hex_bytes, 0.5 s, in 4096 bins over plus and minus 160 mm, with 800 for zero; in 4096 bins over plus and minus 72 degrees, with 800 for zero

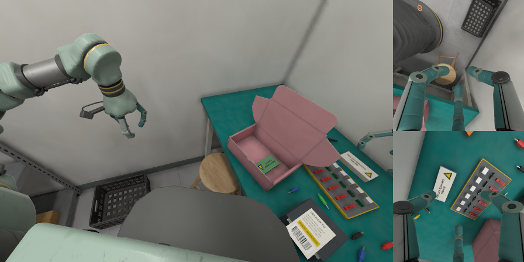R 617 429 258, -2 100 -1, -96 -2 -26, 95, tips 0 -56 147, 48 28 147, -48 28 147. L -223 386 344, 0 100 0, -94 0 34, 41, tips 0 29 146, 25 -14 146, -24 -14 146. Base. Head 9 49. Camera 1375, 0 76 65, 100 0 0

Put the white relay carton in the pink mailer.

785711AA67FF7FF7AC547800800800800800800800800800800800800800800800B4D800800800800800800800800800800800800800800
